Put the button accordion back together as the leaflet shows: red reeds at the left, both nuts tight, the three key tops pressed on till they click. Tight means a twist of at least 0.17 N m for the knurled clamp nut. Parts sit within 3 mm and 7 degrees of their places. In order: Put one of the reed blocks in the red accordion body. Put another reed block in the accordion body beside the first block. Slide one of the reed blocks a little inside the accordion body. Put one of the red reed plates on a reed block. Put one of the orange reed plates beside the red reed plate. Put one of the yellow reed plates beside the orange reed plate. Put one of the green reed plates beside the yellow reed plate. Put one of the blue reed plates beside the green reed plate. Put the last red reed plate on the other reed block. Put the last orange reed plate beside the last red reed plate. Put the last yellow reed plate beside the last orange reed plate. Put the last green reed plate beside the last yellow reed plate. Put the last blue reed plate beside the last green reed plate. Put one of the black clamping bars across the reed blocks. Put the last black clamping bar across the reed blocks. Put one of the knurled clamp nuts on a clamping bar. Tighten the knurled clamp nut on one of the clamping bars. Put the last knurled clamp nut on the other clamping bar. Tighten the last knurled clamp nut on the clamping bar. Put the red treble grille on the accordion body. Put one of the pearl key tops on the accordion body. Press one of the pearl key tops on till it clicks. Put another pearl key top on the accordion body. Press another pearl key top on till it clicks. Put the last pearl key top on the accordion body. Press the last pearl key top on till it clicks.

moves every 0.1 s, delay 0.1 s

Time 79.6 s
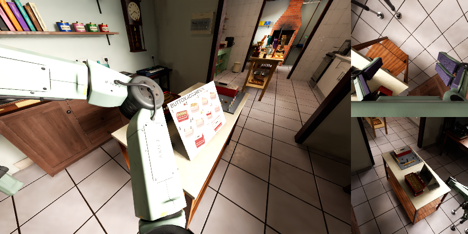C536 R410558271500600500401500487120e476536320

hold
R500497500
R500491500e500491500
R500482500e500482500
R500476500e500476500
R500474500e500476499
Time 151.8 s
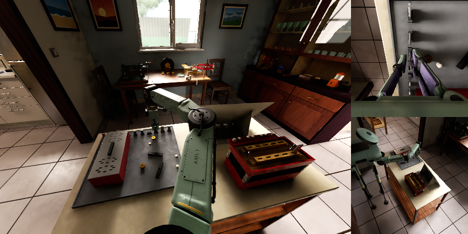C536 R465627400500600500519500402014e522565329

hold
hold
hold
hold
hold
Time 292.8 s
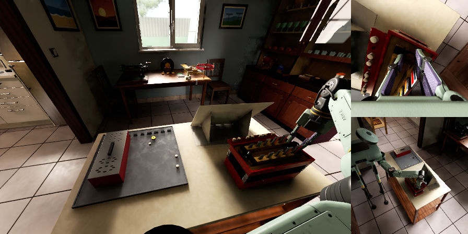C535 R631598337500600500566500425029e581560266

R500500500500444500500
R500499500500443499500
R500500500500443499500
R500500500500443500500
R500500500500443500500
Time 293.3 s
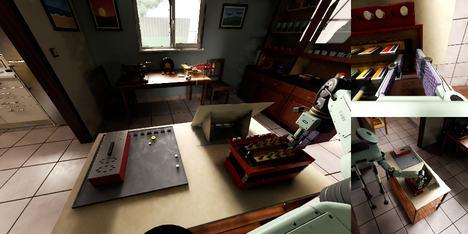C535 R631598337500600500598500519029e581560266

R500500501500444500500
R500500500500444500500
R500500500500444500500
R500500500500451500490
R500500500500490500500
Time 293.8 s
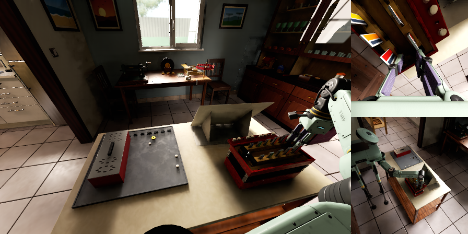C536 R631598337500600500535500594029e581561266

R500500500500531500500
R500500501500553500500
R500500501500557500500
R500500501500557500500
R500500501500556500500
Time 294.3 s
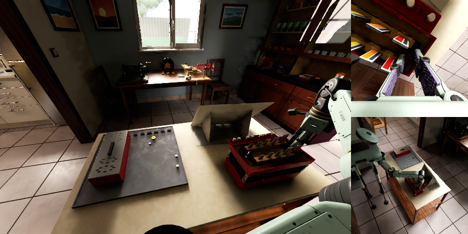C535 R631598337500600500583500555022e581560266

R500500501500558500500
R500500500500557500500
R500500500500557500500
R500500500500556500500
R500500500500557500500
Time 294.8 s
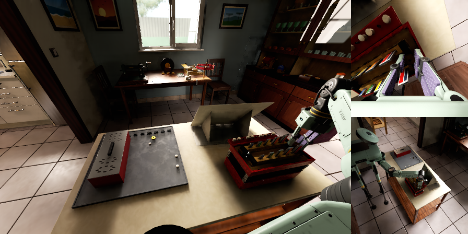C536 R631598337500600500589500455022e580559266

R500500500500552500500
R500499500500533500500
R500499500500513500500
hold
hold
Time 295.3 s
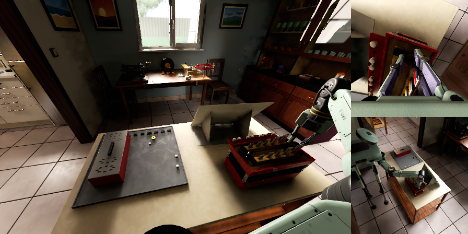C536 R631598337500600500548500412022e580559266

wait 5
R500498500500477500515
R500498500500454500507
R500499500500443500500
R500501500500444500500
R500501500500443500500
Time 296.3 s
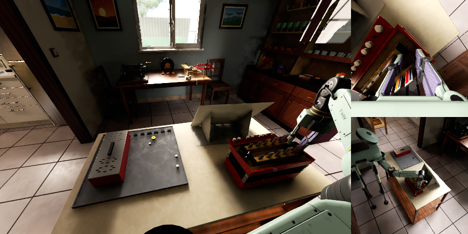C535 R631598337500600500586500448030e580559266

R500500499500443500500
R500500500500444500500
R500500500500444500500
R500501500500443500500
R500500500500444500500
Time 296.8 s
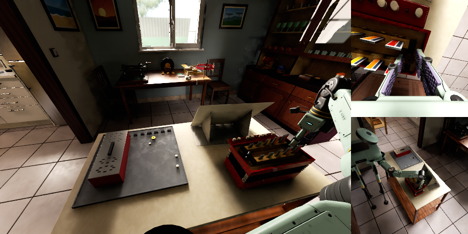C535 R631598337500600500588500548029e580560266

R500500500500443500500
R500500500500450500490
R500500500500489500500
R500500500500531500500
R500499500500552500500
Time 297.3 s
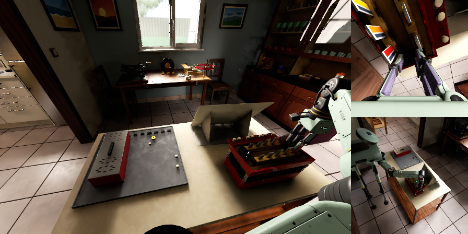C536 R631598337500600500530500595026e581560266

R500499501500556500500
R500499500500556500500
R500499500500557500500e501502501
R500499500500558500500
R500499500500557500500
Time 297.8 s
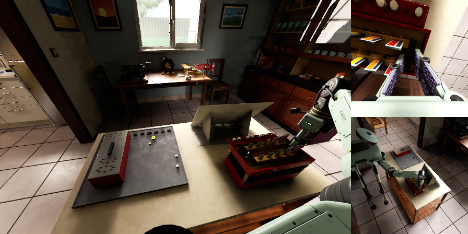C536 R631598337500600500596500527022e581560266

R500499500500556500500
R500499500500554500500
R500499500500541500500
R500499500500527500500
R500499500500520500500
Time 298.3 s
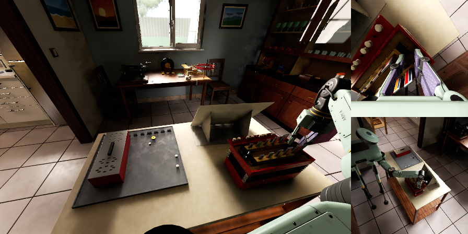C536 R631598337500600500578500437022e581560266

R500499500500519500500
R500499500500519500500
R500499500500514500515
R500499500500487500507
R500499500500460500500
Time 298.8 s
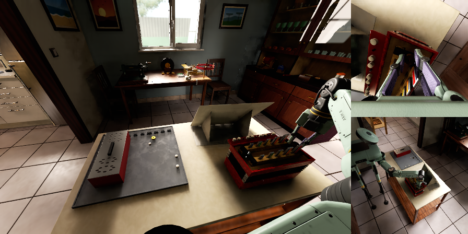C536 R631598337500600500553500415023e580559266

R500501500499446500500
R500501500499443500500
R500500500500444500500
R500500500500442500500
R500500499500443500500
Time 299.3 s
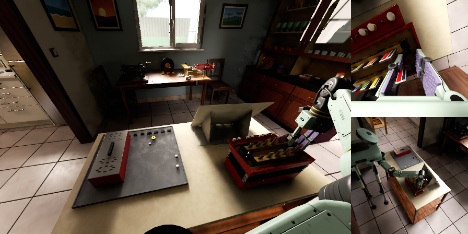C536 R631598337500600500599500487029e580560266

R500500500500444500500
R500500500500444500500
R500500500500443500500
R500500500500444500500
R500500500500450500490
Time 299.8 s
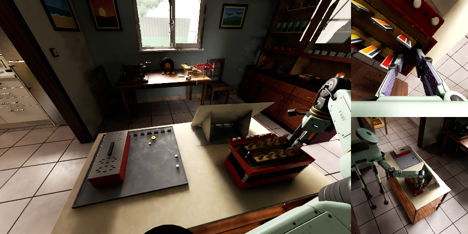C536 R631598337500600500562500579029e581560266

R500500500500489500500
R500500500500532500500
R500500500500553500500
R500500500500556500500
R500500500500556500496
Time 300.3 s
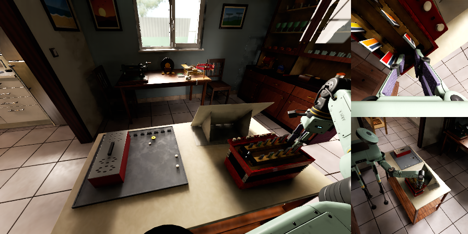C535 R631598337500600500563500578023e581560266

R500500500500557500500
R500500500500556500500
R500500500500555500500
R500500500500542500500
R500499500500527500500
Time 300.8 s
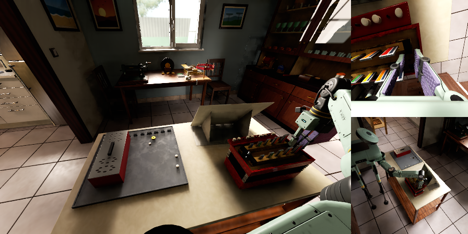C536 R631598337500600500599500486022e580559266

R500499500500520500500
R500499500500519500500
R500499500500518500500
R500499500500521500500
R500499500500534500500
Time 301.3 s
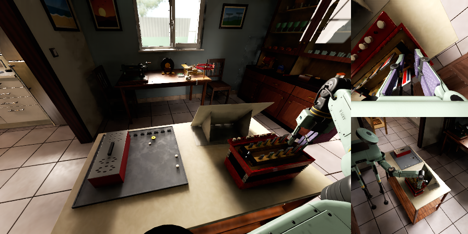C536 R631598337500600500585500447022e580559266

R500499500500544500500
R500499500500532500500
hold
hold
hold
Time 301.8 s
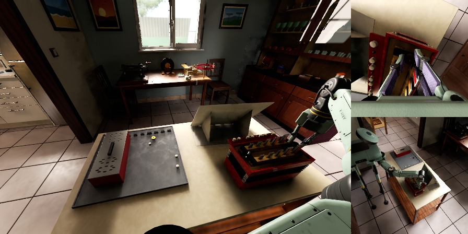C536 R631598337500600500548500412022e580558266

R500499500500477500514
R500499500500454500507
R500500500500443500500
R500501500500444500500
R500501500500443500500
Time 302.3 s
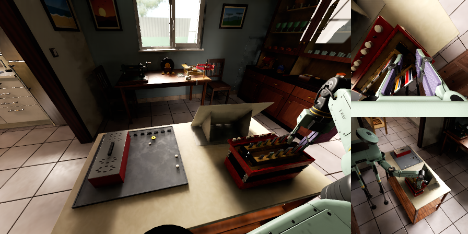C535 R631598337500600500586500448029e580559266

R499500499500444500500
R499500499500444500500
R500500500500444500500
R500500500500443500500
R500500500500443500500
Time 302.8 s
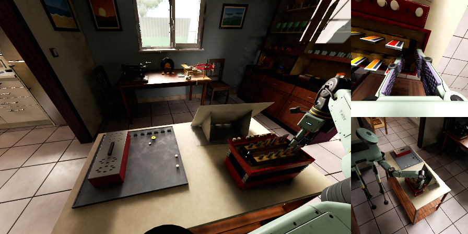C535 R631598337500600500588500547029e581559266

R500500500500444500500
R500500500499452500490
R500500500499490500500
R500500500500531500500
R500500500500552500500
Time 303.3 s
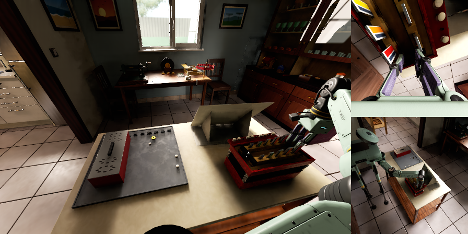C536 R631598337500600500530500595023e580560266

R500500500500557500500e500502499
R500500500500556500500
R500500500500556500500
R500500499500557500500
R500500499500557500500
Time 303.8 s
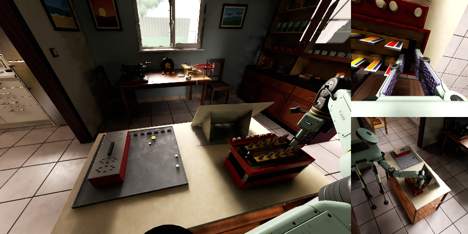C536 R631598337500600500596500527022e580560266

R500500499500557500500
R500499499500556500500
R499499499500557500500
R499499499500550500514
R499499499499511501507
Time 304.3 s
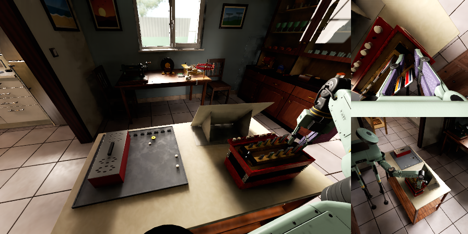C536 R631598337500600501572500431022e580559265

R499500500499468500500
R500501501500447500500
R500500500500444500500
R500500500500443500500
R500500500500444500500
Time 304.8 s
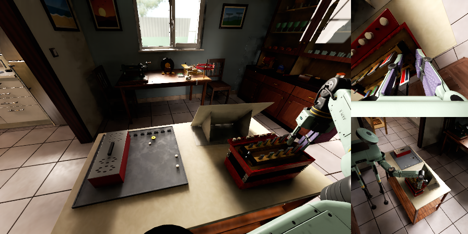C536 R631598337500600500595500468029e580559266

R500500500500443500500
R500500500500443500500
R500500500500443500500
R500500500500444500500
R500500500500443500500
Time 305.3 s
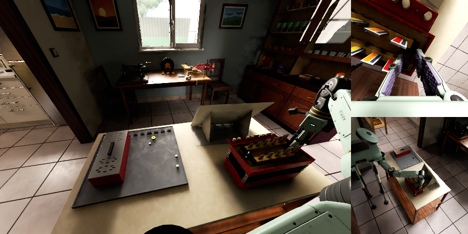C535 R631598337500600500576500565029e581560266

R500500500500451500490
R500500500500490500500
R500500500500531500500
R500500500500552500500
R500500501500558500500
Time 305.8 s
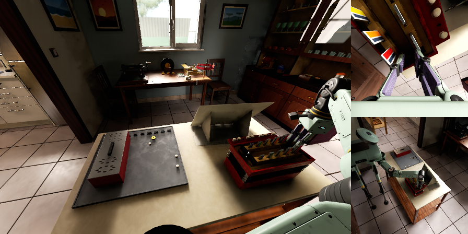C536 R631598337500600500545500589023e581560266

R500500501500558500500
R500500501500556500496
R500499500500556500500
R500499500500556500500e501502502
R500499500500557500500
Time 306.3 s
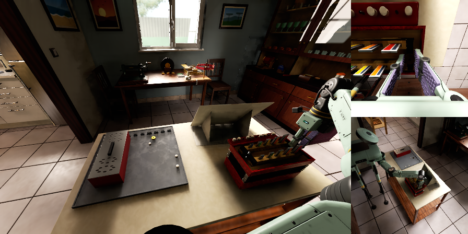C535 R631598337500600500600500506022e580559266

R500499500500556500500
R500499500500556500500
R500499500500553500500
R500499500500533500500
R500499500500513500500
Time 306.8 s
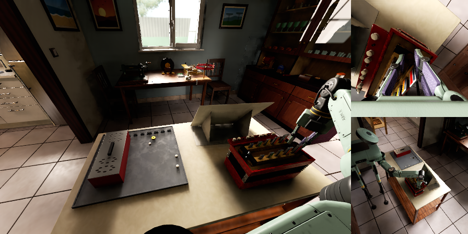C536 R631598337500600500558500419022e580560266

hold
hold
R500499500500477500514
R500499500500454500507
R500499500500445500500
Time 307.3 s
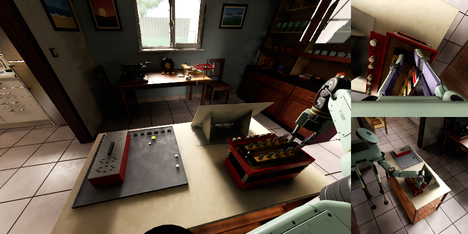C536 R631598337500600500559500419023e580559266

R500501500500444500500
R500501500500444500500
R500500499500442500500
R500500499500443500500
R500500500500444500500
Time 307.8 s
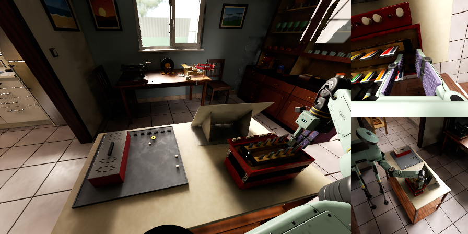C536 R631598337500600500600500509030e581560266

R500500501500444500500
R500500501500443500500
R500500500500444500500
R500500500500450500490
R500500500500490500500
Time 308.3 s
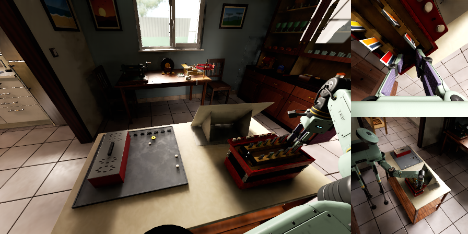C536 R631598337500600500543500590029e581560266

R500500500500531500500
R500500500500552500500
R500500501500556500500
R500499501500557500500
R500499501500556500500
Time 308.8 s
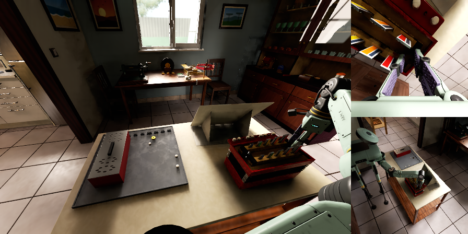C535 R631598337500600500578500563023e581560266

R500499500500557500500
R500499500500556499500
R500499500500556499500
R500499500500557500500
R500499500500557500500
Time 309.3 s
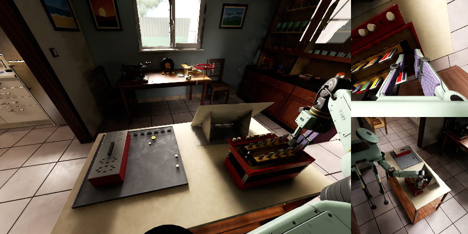C536 R631598337500600500594500465022e580559266

R500499500500549500514
R500499500500511500507
R500499500500470500500
R500500500500447500500
R500501500500442500500
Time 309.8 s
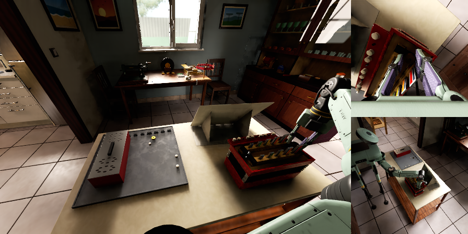C535 R631598337500600500573500431030e580559266

R500500500500444500500
R500500499500443500500
R500500500500443500500
R500500500500443500500
R500500500500444500500
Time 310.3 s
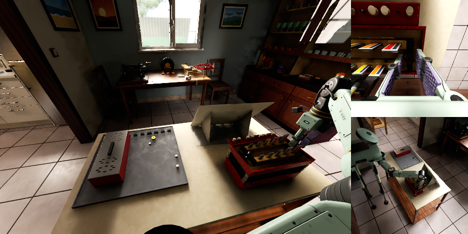C535 R631598337500600500596500529030e580559266

R500500500500443500500
R500500500500444500500
R500500500500450500489
R500500500500490500500
R500500500500531500500
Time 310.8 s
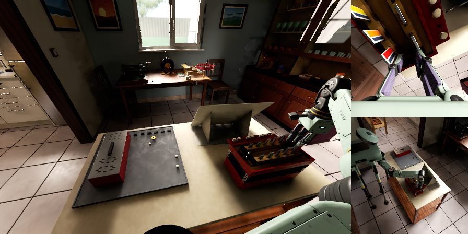C536 R631598337500600500528500596029e581560266

R500500500500552500500
R500500500500556500500
R500500500500558500500e501501501
R500500500500557500500
R500500500500557500500
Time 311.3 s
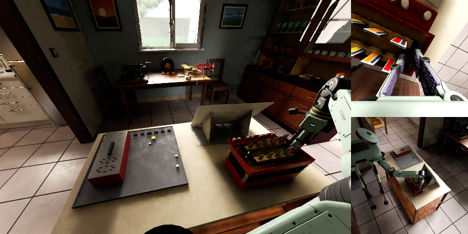C536 R631598337500600500589500546022e581560266

R500500500500557500500
R500500500500557500500
R500500500500556500500
R500500500500557500500
R500499500500553500500
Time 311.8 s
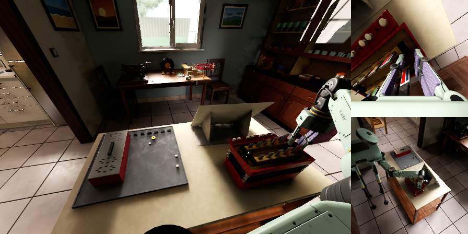C536 R631598337500600500585500447022e580559266

R500499500500534500500
hold
hold
hold
R500499500500477500514
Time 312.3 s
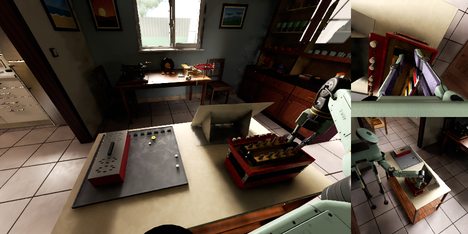C536 R631598337500600500548500412022e580559266

R500499500500454500507
R500499500500445500500
R499500500500444500500
R499501500500444500500
R500501499500443500500
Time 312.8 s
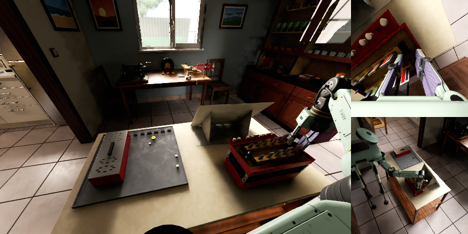C535 R631598337500600500594500467030e580559266

R500500499499443500500
R500500500499443500500
R500500501500444500500
R500500500500444500500
R500500500500443500500
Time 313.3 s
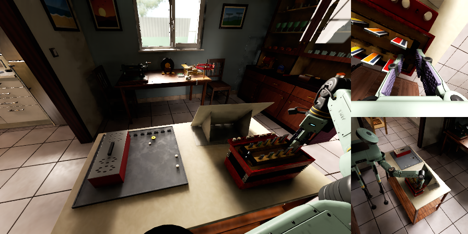C536 R631598337500600500576500565029e580560266

R500500500500451500490
R500500500500490500500
R500500500500531500500
R500500500500552500500
R500500500500556500500
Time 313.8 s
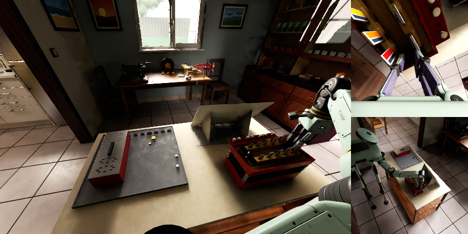C536 R631598337500600500546500589023e581560266

R500499500500557500500
R500499500500557500496
R500499499500557500500e501502500
R500499499500557500500
R500499499500557500500
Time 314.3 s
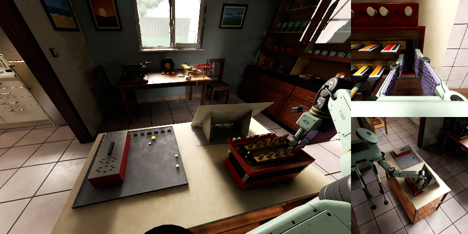C536 R631598337500600500600500507023e580560266

R499499499500557500500
R499499499500556500500
R499499499500550500514
R499499500500511500506
R499499500500469500500
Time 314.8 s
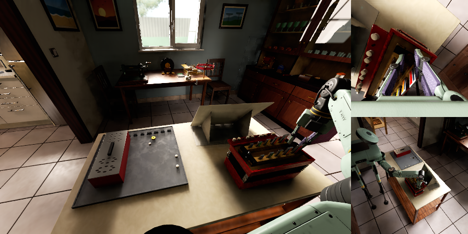C536 R631598337500600500559500420024e580560266

R500501500499447500500
R500501500499444500500
R500500500500443500500
R500500500500442500500
R500500500500443500500
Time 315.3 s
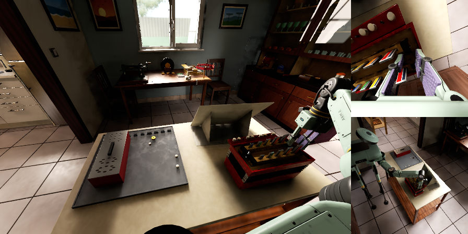C536 R631598337500600500599500487029e581560266

R500500500500444500500
R500500500500444500500
R500500500500444500500
R500500500500443500500
R500500500500451500490
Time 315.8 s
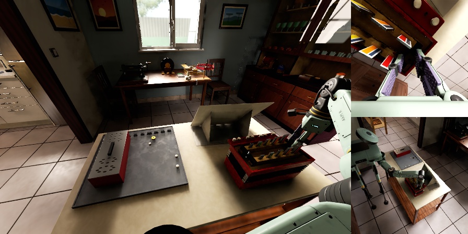C535 R631598337500600500561500579029e581560266

R500500500500489500500
R500500500500530500500
R500500500500553500500
R500500500500557500500
R500500500500557500500
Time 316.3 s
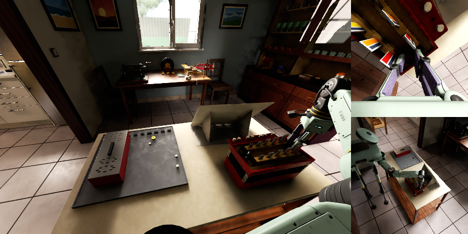C536 R631598337500600500562500578023e581560266

R500500501500556500500
R500500500500556500500
R500500500500557500500
R500500500500557500500
R500499500500557500500
